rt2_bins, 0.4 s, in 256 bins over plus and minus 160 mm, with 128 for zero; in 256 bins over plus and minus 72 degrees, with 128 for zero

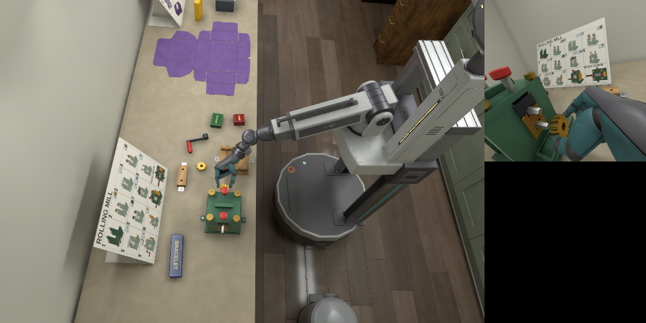R 665 252 77, 0 82 -57, 100 0 0, 15, tips 15 22 122, 16 71 123, 7 33 70, -8 29 65, -17 31 57. Base. Camera 688 820 1370, -7 -47 -88, -100 3 6

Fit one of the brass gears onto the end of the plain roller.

0 127 135 128 138 129 123 253 129 128 128 128 128 128 128 128 128 128 128 128 128 128 128 128 128 128
